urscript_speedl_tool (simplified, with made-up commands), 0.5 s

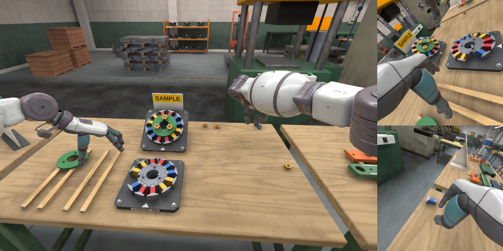R 329 452 765, -1 95 30, 100 1 -1, 14, tips 21 34 153, 23 82 155, 9 55 92. L -330 443 506, 1 100 1, -81 1 -59, 119, tips 21 14 152, 30 -128 154, 5 -130 154. Base. Head 4 32. Camera 520, 0 53 85, 100 0 0

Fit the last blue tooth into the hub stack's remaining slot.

right: speedl(in_tool([0.051, 0.085, 0.034, -0.08, 0.06, 0.17]), a=5)
right: rq_move(226)
right: set_thumb([0.000, 0.000, 0.000])
right: set_index([0.000, 0.000, 0.000])
right: set_middle([0.000, 0.000, 0.000])
left: speedl(in_tool([0.000, 0.000, 0.000, 0.00, 0.00, 0.00]), a=5)
left: rq_move(0)
left: set_thumb([0.000, 0.000, 0.000])
left: set_index([0.000, 0.000, 0.000])
left: set_middle([0.000, 0.000, 0.000])
set_base([0.000, 0.000, 0.000])
set_head([0.00, 0.00])
